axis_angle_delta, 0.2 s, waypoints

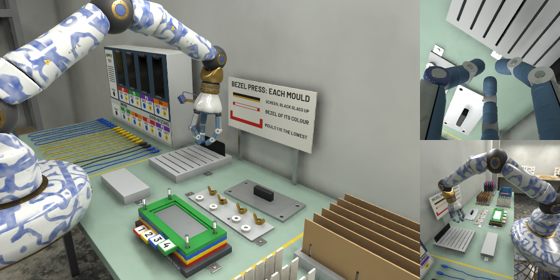R 592 71 116, -20 -1 -98, 98 9 -20, 15, tips 0 -16 147, 14 8 146, -13 8 146. Base. Camera 96 -732 473, 51 78 -35, 83 -55 -2

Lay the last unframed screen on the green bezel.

position: 3.4 4.2 -0.2; rotation: 0.11 -0.99 0.00 4.6; gripper: 1.5; index: 0.0 0.0 0.0; middle: 0.0 0.0 0.0
base: 0.0 0.0 0.0
